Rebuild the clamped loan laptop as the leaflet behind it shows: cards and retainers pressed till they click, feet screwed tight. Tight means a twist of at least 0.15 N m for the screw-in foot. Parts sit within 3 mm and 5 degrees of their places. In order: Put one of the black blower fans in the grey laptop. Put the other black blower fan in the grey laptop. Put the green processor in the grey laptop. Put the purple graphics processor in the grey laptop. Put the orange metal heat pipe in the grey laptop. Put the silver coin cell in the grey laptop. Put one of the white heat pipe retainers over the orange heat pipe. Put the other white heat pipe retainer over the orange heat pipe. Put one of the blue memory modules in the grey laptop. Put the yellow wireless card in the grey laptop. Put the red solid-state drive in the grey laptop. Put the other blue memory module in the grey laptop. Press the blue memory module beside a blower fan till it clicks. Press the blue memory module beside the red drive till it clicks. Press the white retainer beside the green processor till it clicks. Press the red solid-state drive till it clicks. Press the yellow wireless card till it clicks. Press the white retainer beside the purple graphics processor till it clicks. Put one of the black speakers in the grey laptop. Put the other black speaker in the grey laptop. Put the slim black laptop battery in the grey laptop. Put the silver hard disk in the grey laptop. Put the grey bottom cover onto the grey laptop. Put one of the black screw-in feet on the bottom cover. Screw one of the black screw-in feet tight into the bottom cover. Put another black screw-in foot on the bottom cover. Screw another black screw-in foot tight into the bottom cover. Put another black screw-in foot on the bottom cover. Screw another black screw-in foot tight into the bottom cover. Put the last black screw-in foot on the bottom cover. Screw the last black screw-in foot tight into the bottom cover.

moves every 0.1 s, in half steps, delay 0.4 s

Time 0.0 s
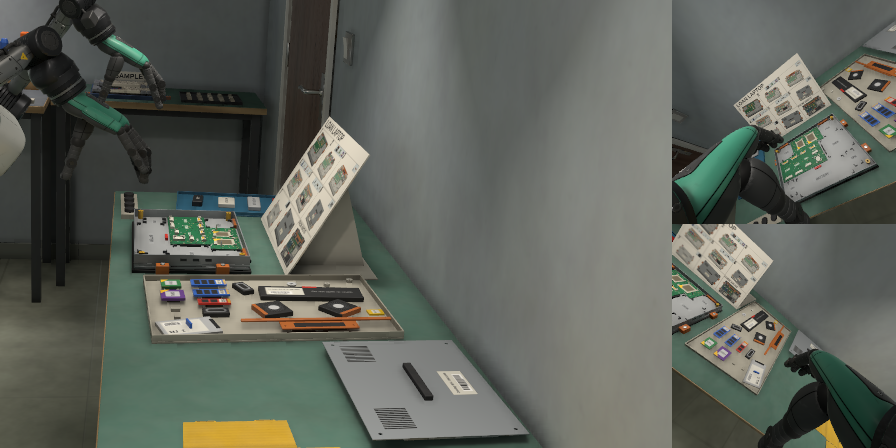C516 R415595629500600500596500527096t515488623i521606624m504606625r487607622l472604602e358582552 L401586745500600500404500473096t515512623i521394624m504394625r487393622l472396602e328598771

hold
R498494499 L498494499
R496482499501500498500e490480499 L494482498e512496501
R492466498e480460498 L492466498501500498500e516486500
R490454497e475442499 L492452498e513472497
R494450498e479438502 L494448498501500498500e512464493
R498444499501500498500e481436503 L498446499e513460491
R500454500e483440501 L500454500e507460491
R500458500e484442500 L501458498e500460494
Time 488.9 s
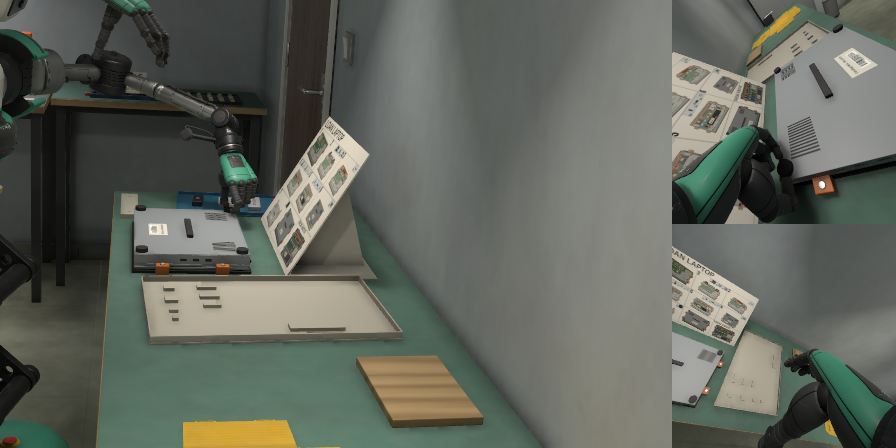C516 R413554683500600500600500493096t515488623i521606624m504606625r487607622l472604602e322528635 L451655800500600501448499586016t517475606i517431608m507456574r490459564l478460557e368587852

L498498499500424500500
L499500502500418500500
L499500502501412498500
L500498500502400499500
L498500499502388501500e567502453
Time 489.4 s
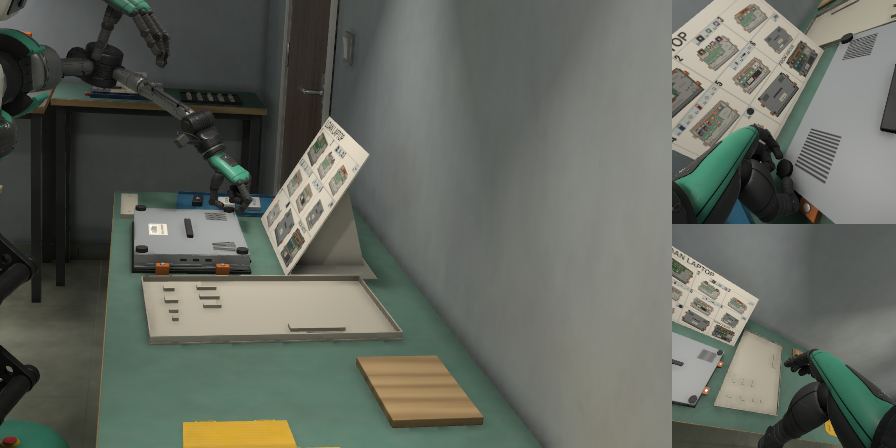C516 R413554683500600500600500493096t515488623i521606624m504606625r487607622l472604602e322527635 L450655800500600500408500540016t517475606i517431608m507457574r490459566l478460559e361583856

L501500498502382501500
L498500499502380501500
L497498497501380502500e572512421
L497500497501380502500
L499500496501380502500
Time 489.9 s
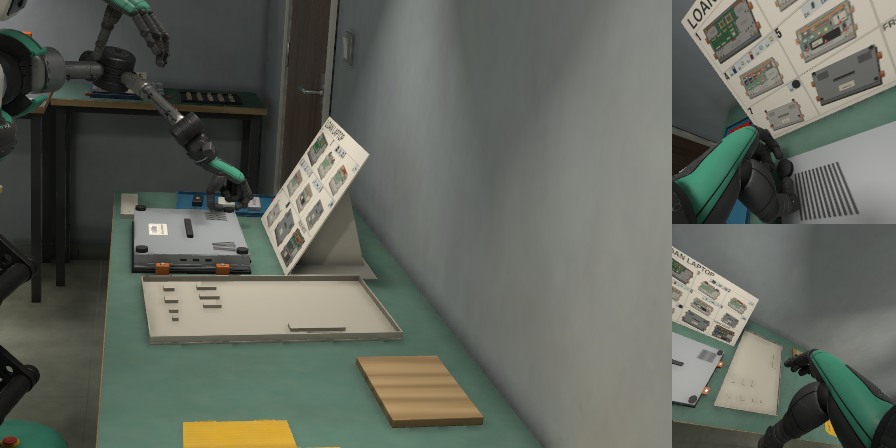C516 R413554683501600500600499493096t515488623i521606624m504606625r487607622l472604602e322527635 L450655800501600500416501447016t517475606i517431608m507457574r490459566l479460559e370585850

L497502495499382502500t500498500i500502500e545524423
L497500495499402502500t500495500i501505500e535502435
L499498496501428502500e524486451
L501498498500462500500i500505500
L500500500500492500500t500501499i500502499
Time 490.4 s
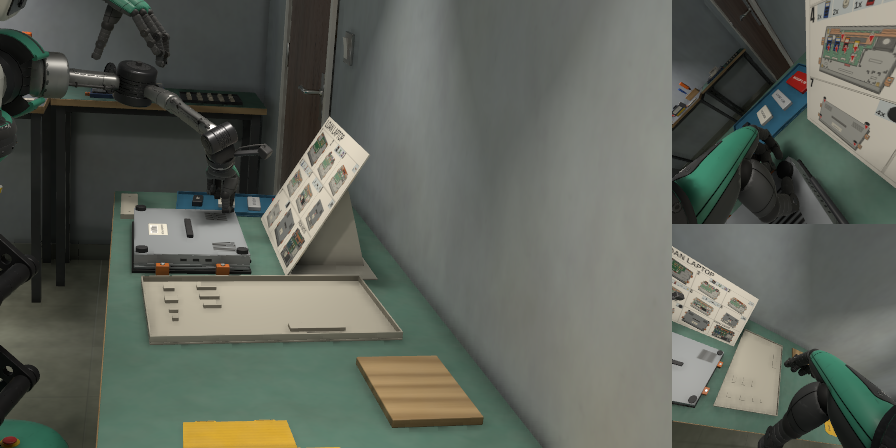C516 R413554682501600500600499493096t515488623i521606624m504606625r487607622l472604602e322527635 L450655800501600500509500400016t517475606i517431608m507457574r490459566l479460559e388589830

L499500502500520500500t501497498i501506497m500500498r500500498l500500499
L499500502500542500500t502493496i502509495m500500497r500500497l500500497e492484521
L499498502500570500500t501490496i502510495m500500497
L499498502500596500500t501490496i502511495m500500497r500500497l501500498
L501498504500608500500t501489496m500500497r500500497l501499498e463472566
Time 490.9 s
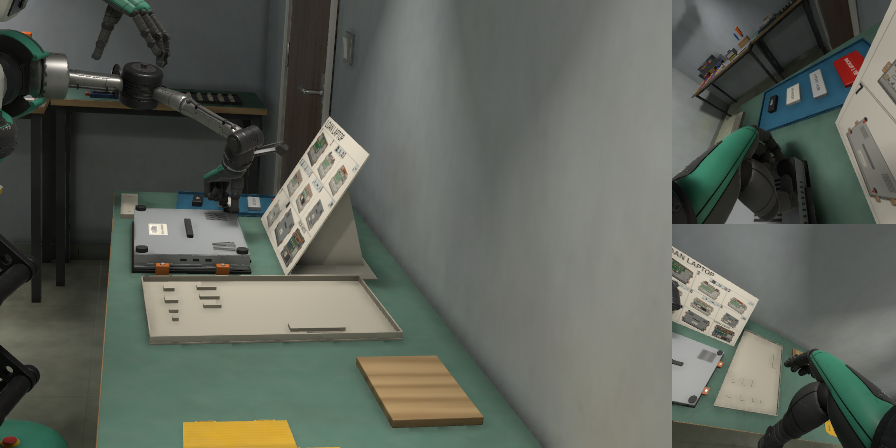C516 R413554683501600500600499494096t515488623i521606624m504606625r487607622l472604602e322528635 L450655799500600501549500413011t517472606i517436608m507457574r490459566l479460559e393589820

L501500504500610500500m500500497l501499498
L501500502500610500500m500500497r500500497l500500498
L501500502500610500500m500500497l500500498
L503500503500610500500
L503500503500608500500m500500497r500499497l500499498
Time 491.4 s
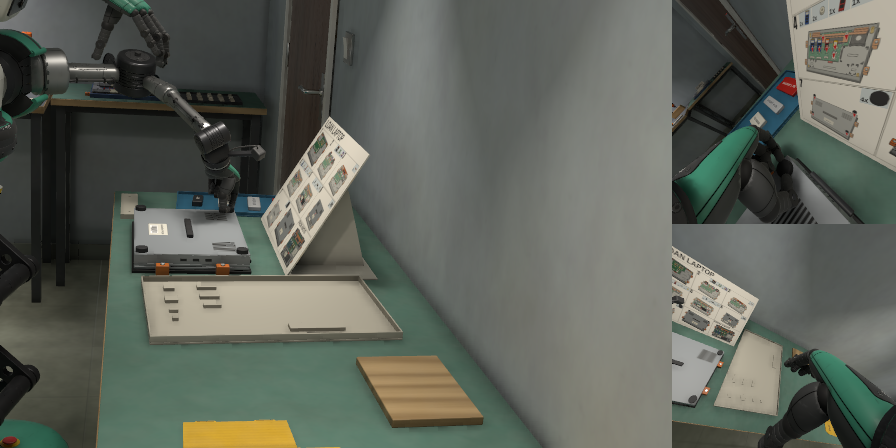C516 R413554682500600500600500493096t515488623i521606624m504606625r487607622l472604602e322528635 L450655800501600500473501404010t518471606i518436608m507456569r490460561l479460555e387583832

L503500503500606500500e434498550
L502500501500602500500
L502500501498590499500t500490495m500499499r500499499l500499499
L502500501498578499500
L502500501500572500500
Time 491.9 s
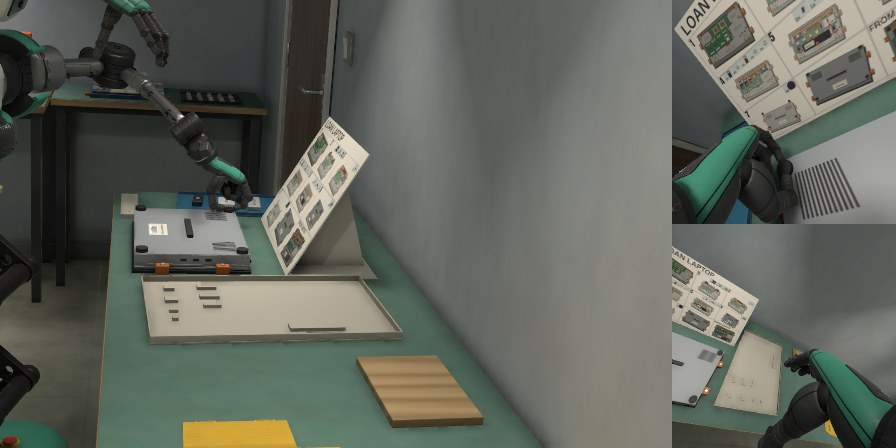C516 R413554683501600500600499494096t515488623i521606624m504606625r487607622l472604602e322528635 L450655800500600501404500471010t518471606i518436608m507456564r490459558l478459552e370582850

L502500501500570500500r500499499
L502500501500570500500
L502500501500568500500
L502500499500574500500e528528483
L502500499499588502500e539540472
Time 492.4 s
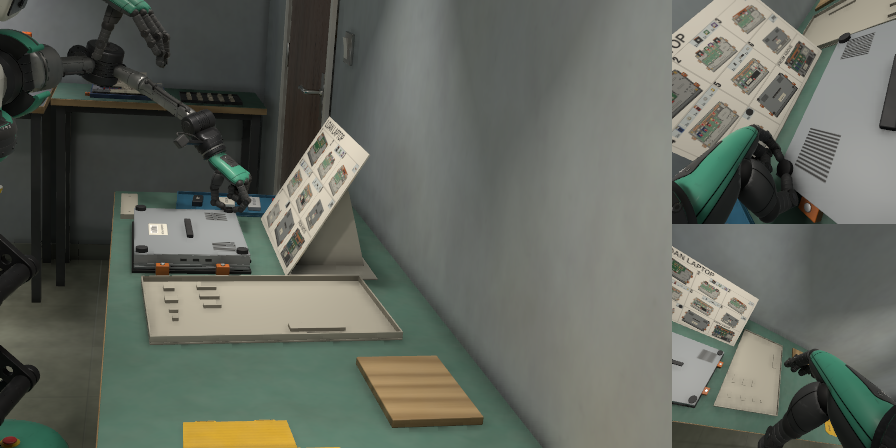C516 R413554683501600500600500493096t515488623i521606624m504606625r487607622l472604602e322528635 L450655800500600501412499547010t518471606i518436608m507455563r490458557l478458551e362582856

L501500498498598501500
L501500498498606501500
L501500496499610502500
L499500498499612502500e583510405
L499500498499612502500
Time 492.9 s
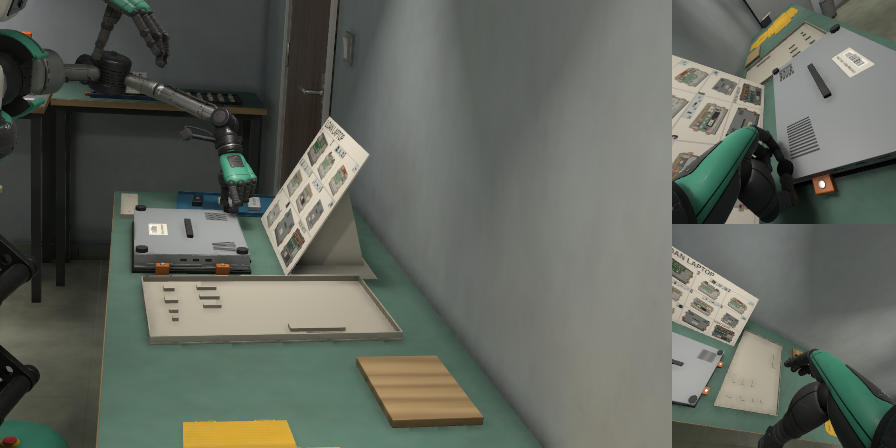C516 R413554682501600500600499493096t515488623i521606624m504606625r487607622l472604602e322528635 L451655800500600502457499590010t518471606i518436608m507455563r490457556l478458551e368588852

L499502498501610502500e570498383
L499500498501604502500
L498500499502584501500
L498500499502558501500
L498500499501530502500
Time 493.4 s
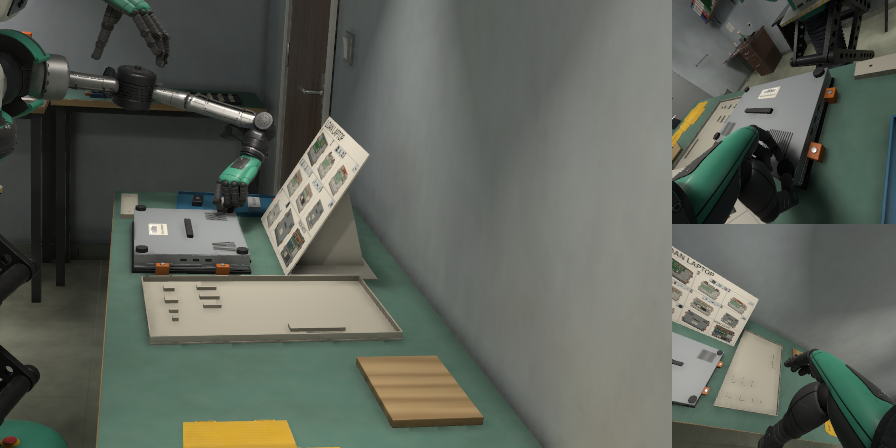C516 R413554682501600500600499493096t515488623i521606624m504606625r487607622l472604602e322528635 L451655799501600500560500580010t519470606i518436608m507455563r490457556l478458551e387592831

hold
hold
L500500500502498501500t499491497
L500500500502496501500t499496499i501505498
L500500500500494500500t500501500i500500501
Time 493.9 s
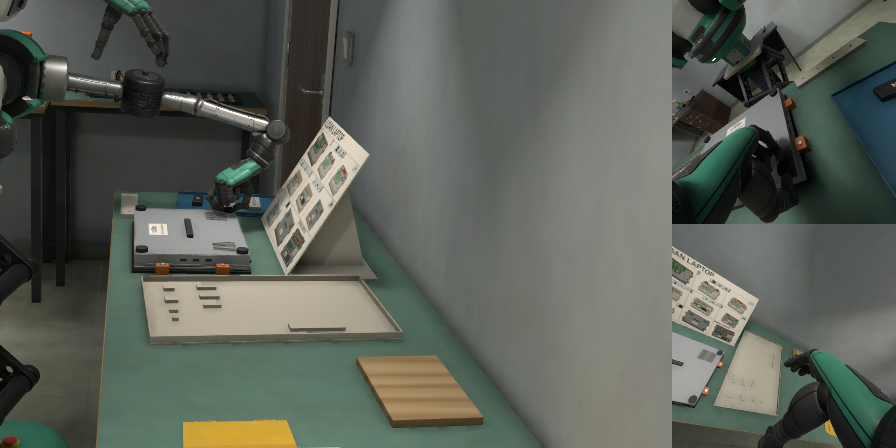C516 R413554683501600500600499494096t515488623i521606624m504606625r487607622l472604602e322528635 L450655799500600499593500536010t518470606i518436608m507455563r490457556l478458551e395592813

L500500500500488500500i500499500
L500500500500470500500t500502500i499498500
L502500501500448500500t500503500i500497499
L501500502500418500500t500504500i500497499e466494578
L501500504500394500500t500502500m500500502r500501501l500501501
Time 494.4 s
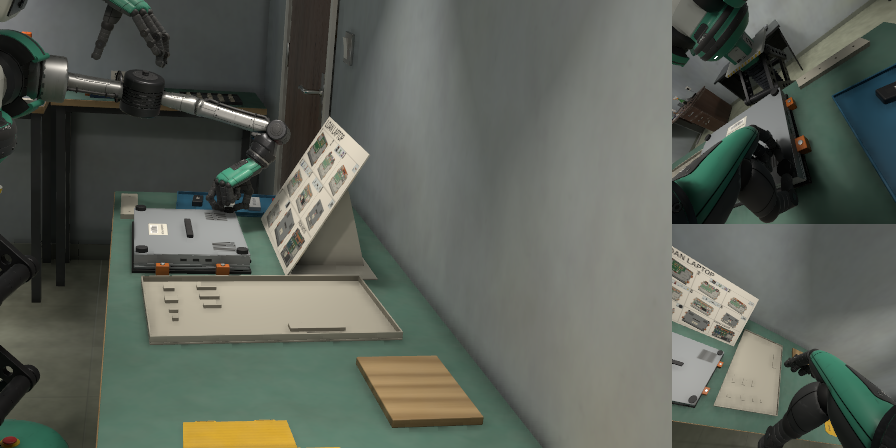C516 R413554682501600500600499493096t515488623i521606624m504606625r487607622l472604602e322528635 L450655799500600500592500539011t518471606i518435609m507455563r490457556l478458551e395592813

L500498506498382499500t499501500m500501506r500503503l500500503
L499498504498380499500m500502507r500502506l500501504e416490613
L499496504498380499500m500501507l501502506
L498498501499384498500m500500505r500500503
L498498501499396498500r500500502l500500502e427476558
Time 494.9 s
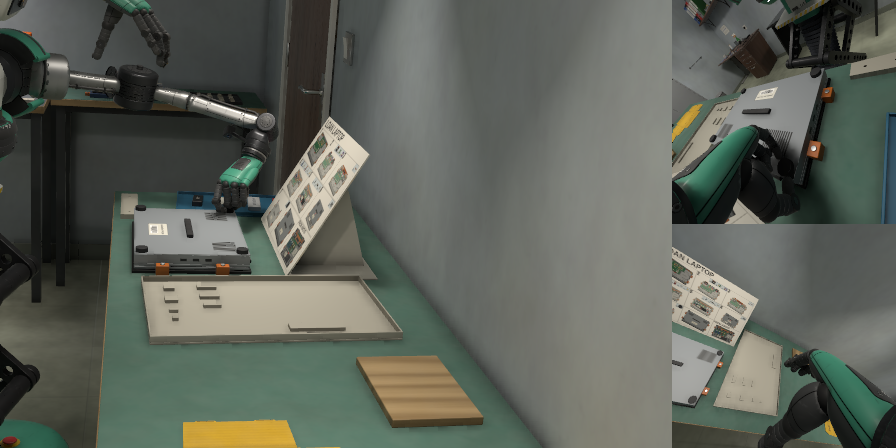C516 R414554682501600500600499493096t515488623i521606624m504606625r487607622l472604602e322527635 L451655799500600501556499583017t518475606i517432607m507455563r490458556l478458551e388592829

L498498501499412498500m500499502r500500502l500500502
L498498501499420498500r500500502
L498500501498424499500r500500502
L498500499498426499500r500500502
L498500499500428500500l501501501
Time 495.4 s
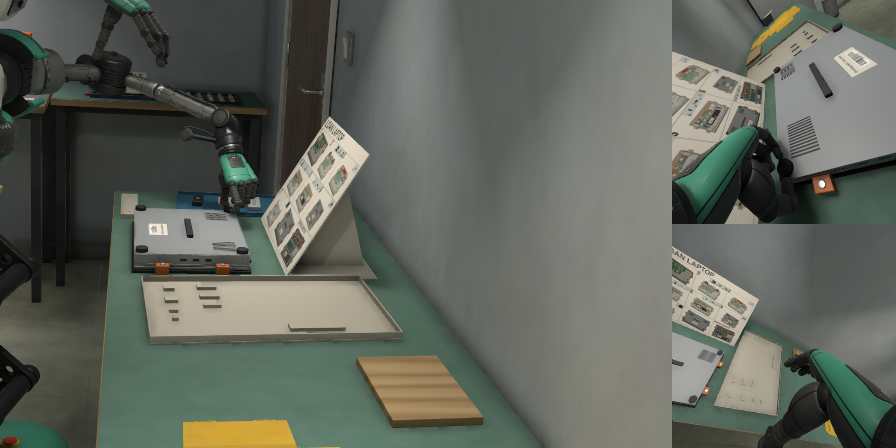C516 R413554683501600500600499494096t515488623i521606624m504606625r487607622l472604602e322527635 L451655800500600501448499586016t517475606i517431607m507457573r490460563l478460558e368588852

L498498499500422500500
L500498500500416500500
L500498500500410500500
L499500502502398501500
L498500499502386501500e570504449
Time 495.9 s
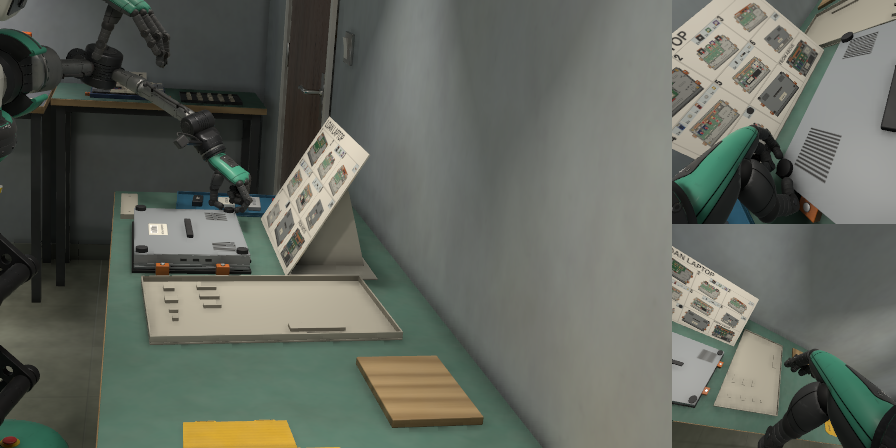C516 R413554683500600500600500493096t515488623i521606624m504606625r487607622l472604602e322527635 L450655800500600501406500533016t517475606i517431607m507456574r490460566l479461560e361584856

L498500499502380501500
L498500499502380501500
L499500498501380502500e573514419
L497500497501380502500
L497500495501380502500
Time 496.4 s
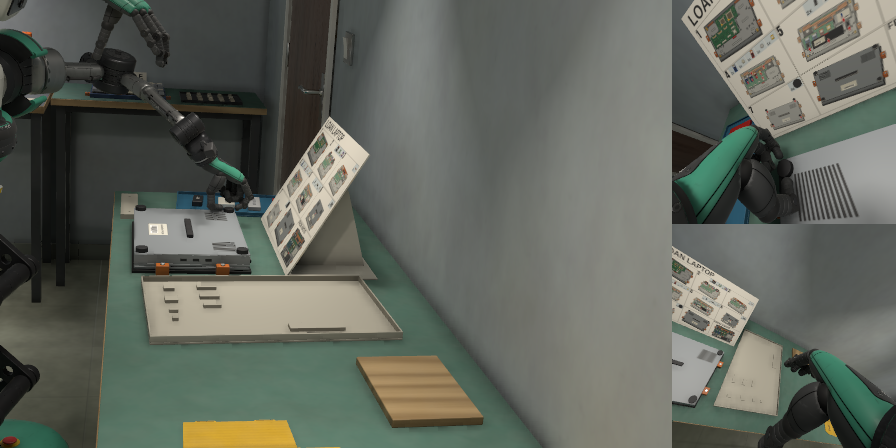C516 R413554683501600500600499493096t515488623i521606624m504606625r487607622l472604602e322527635 L450655800501600499417500445016t517475606i517431607m507456574r490460566l479461560e371586850

L497502495501384502500t500497500i500502500e548516420
L497500495501404502500t500492500i500508500e537492434
L499498498499432502500t500495500i500501500e526478453
L500498500500464500500t500497499i500503499m500500499r500500499l500500498
L500498500500494500500t501494497i501506497m500500497r500500497l500500497
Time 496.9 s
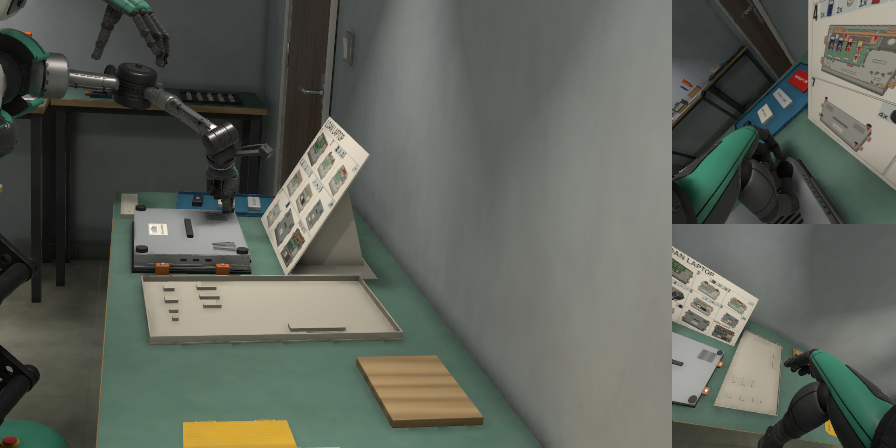C516 R413554683501600500600499493096t515488623i521606624m504606625r487607622l472604602e322527635 L450655800501600500511500401016t517475606i517431607m507456574r490460566l479461560e388591830

L498500501500522500500t502491495i502509495
L499500502500546500500i501508496m500500497r500500497l501500497
L499500504500574500500t501489496i502510496m500500497r500500497e482476543
L501498504500596500500m500500497r500500497l501499497
L501500504500608500500m500500497r500500497
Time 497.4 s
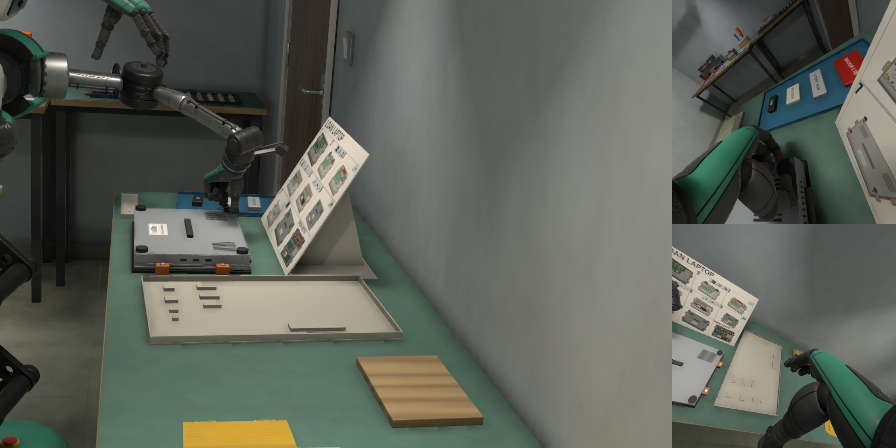C516 R413554682501600500600499493096t515488623i521606624m504606625r487607622l472604602e322527635 L450655799500600501548500412010t517470606i518436607m507456572r490460564l479461558e393589820

L501500504499610502500m500500497r500500497l500500498
L503500505499610502500m500500497l500500498
L503500503500610500500
L503500503498610499500t501489495m500500497r499499499l500499499e429494569
L503500503498608499500
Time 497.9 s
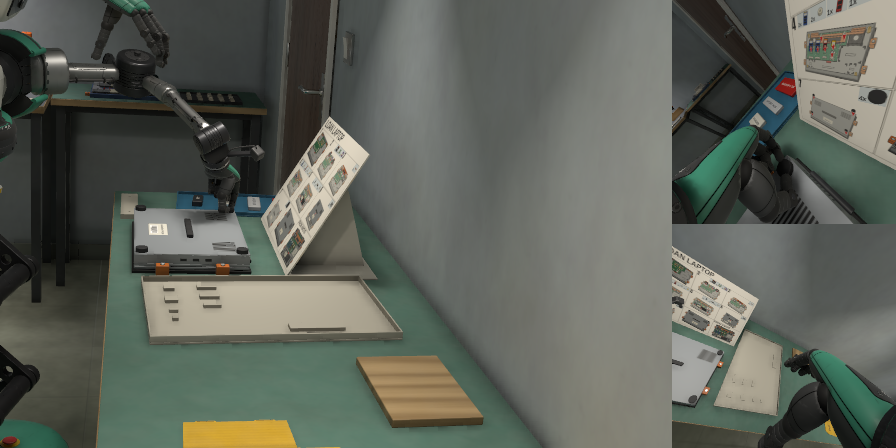C516 R413554682501600500600499494096t515488623i521606624m504606625r487607622l472604602e322528635 L449655800501600501472501404010t517470606i518436607m507456567r491460560l480460554e387584832

L504502501498606499500
L502502501500602500500m500499499r500499499l500499499e448498535
L502502501498590499500
L502502501498578499500
L502502501498572499500r500498499l500499499
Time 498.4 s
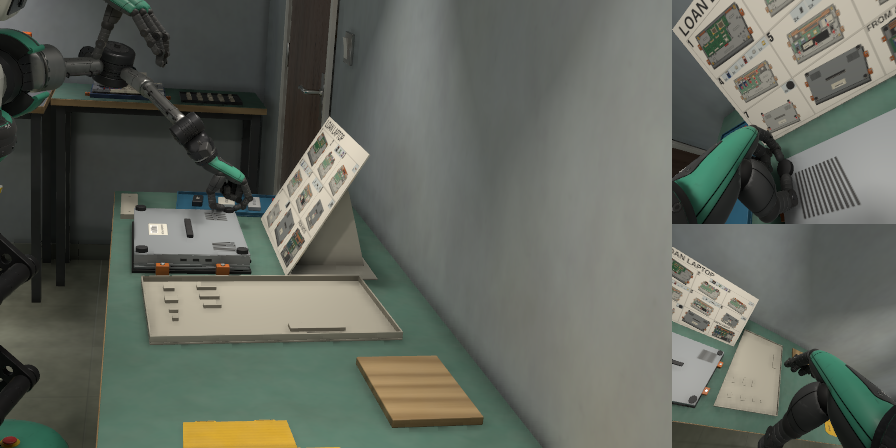C516 R413554683501600500600499493096t515488623i521606624m504606625r487607622l472604602e322527635 L450655800500600501404500473010t518470607i518436608m507456563r490460558l479460552e370582850

L502500501500570500500
L502500501500568500500
L502500499500568500500
L502500499500576500500e528532483
L502500499499590502500
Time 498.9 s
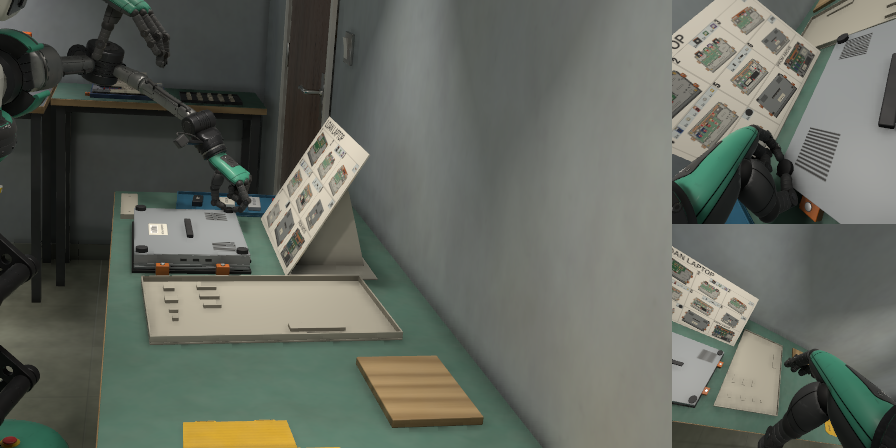C516 R413554683501600500600499493096t515488623i521606624m504606625r487607622l472604602e322527635 L450655800500600501412500548010t518470606i518436608m507455562r490458556l478458551e362582856

L501500498498600501500
L501502496498606501500
L499502496500610500500
L499502498500610500500
L499502498500610500500
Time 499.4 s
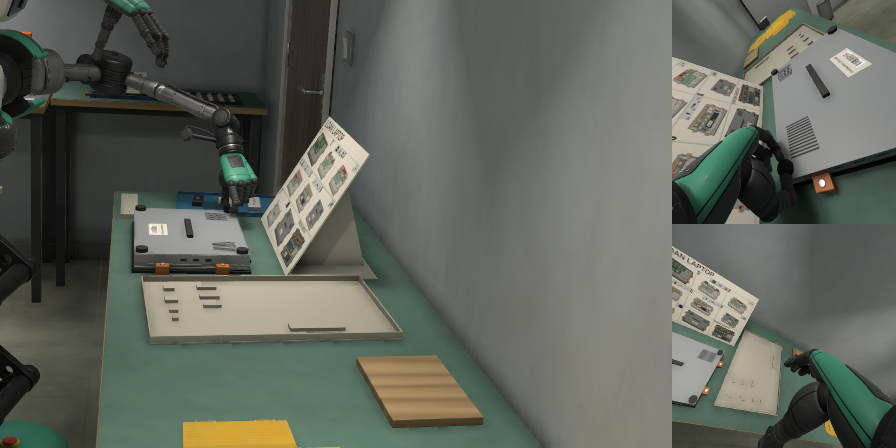C516 R413554683501600500600499493096t515488623i521606624m504606625r487607622l472604602e322528635 L451655800500600501467499594010t518470606i518436608m507455562r490457556l478458551e368587852

L497502497502612501500e569498382
L496502499502604501500
L498500499504582501500
L498500499504554501500
L498500501502528501500
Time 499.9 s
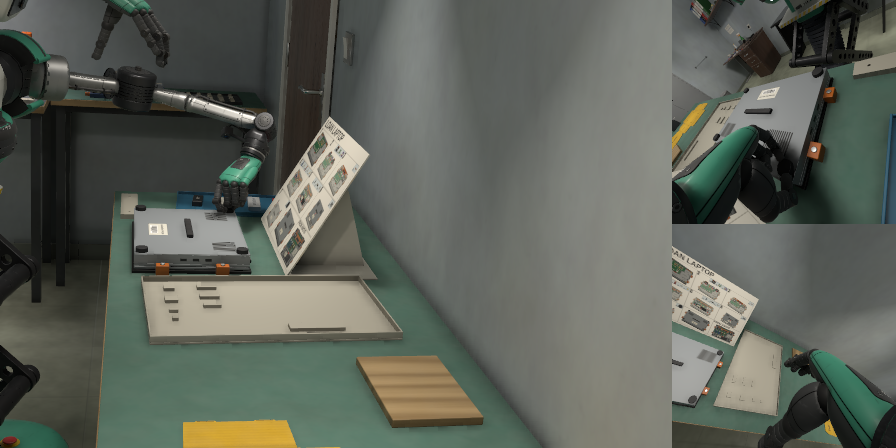C516 R413554682501600500600499493096t515488623i521606624m504606625r487607622l472604602e322528635 L451655799501600499562500579010t518470606i518436608m507455562r490457556l478458551e387593831

hold
hold
L500500500502498501500t500491496i501509496
L500502500502494501500t500496499i500504499
L500502500500492500500t500501500i500499500
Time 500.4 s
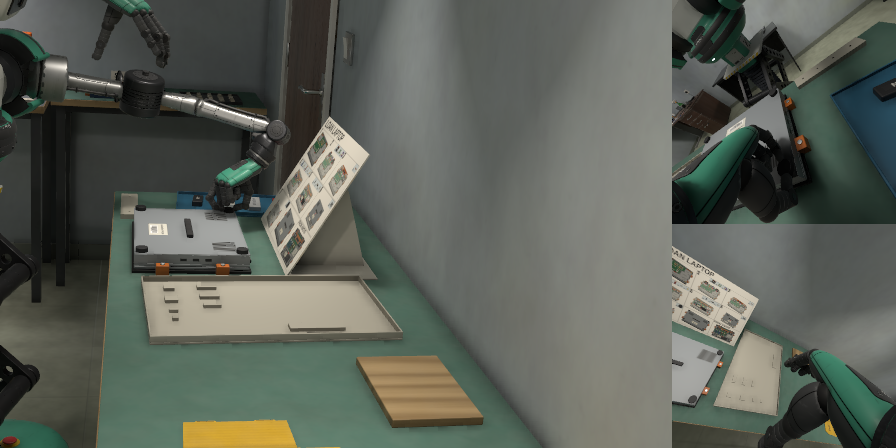C516 R413554682500600500600500493096t515488623i521606624m504606625r487607622l472604602e322527635 L450655799500600499593500536010t518470606i518436608m507455562r490457556l478458551e395592812

L500502500500488500500
L500500500500470500500t500502500i500498500
L501500502500448500500t500503500i500498500
L501500504500418500500t500503500i500497500e466494584
L501500502500394500500i500498500m500500501r500500501l500500501
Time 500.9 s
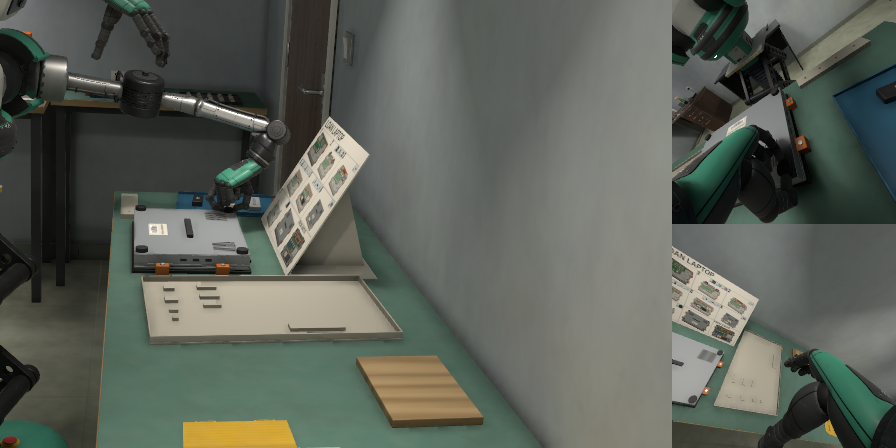C516 R413554683501600500600499493096t515488623i521606624m504606625r487607622l472604602e322527635 L450655799500600500592500540011t517471606i518435608m507455562r490457556l478458551e395592812

L501498504500382500500
L501498504499380498500m500501502r500501501l500501501e418486614
L501498504499380498500
L499498502498382499500
L499496502499396498500
